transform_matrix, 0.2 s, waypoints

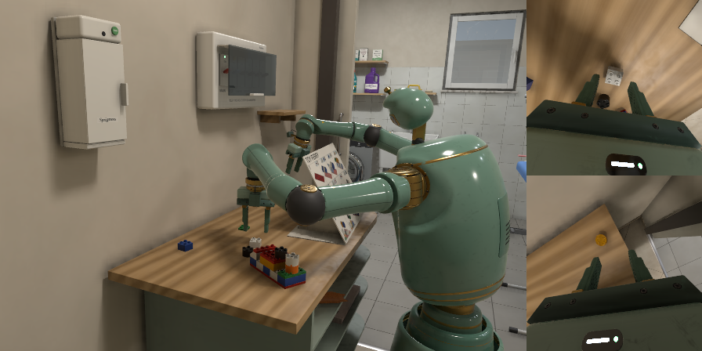R 711 -190 949, 31 -5 -95, -15 -99 0, 49. L 512 375 878, 0 0 -100, -90 -43 0, 52. Base. Camera -151 1340 1276, 54 -82 -20, -83 -56 2
right matrix: 0.940 -0.152 0.306 0.711 -0.145 -0.988 -0.046 -0.190 0.310 -0.001 -0.951 0.949; gripper: 0.049
left matrix: 0.429 -0.903 0.003 0.512 -0.903 -0.429 0.004 0.375 -0.003 -0.004 -1.000 0.878; gripper: 0.052
base: 0.000 0.000 0.000

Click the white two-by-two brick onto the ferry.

right matrix: 0.931 -0.030 0.364 0.745 -0.029 -1.000 -0.007 -0.171 0.364 -0.004 -0.931 0.919
left matrix: 0.431 -0.903 0.004 0.512 -0.903 -0.431 0.004 0.375 -0.002 -0.005 -1.000 0.878
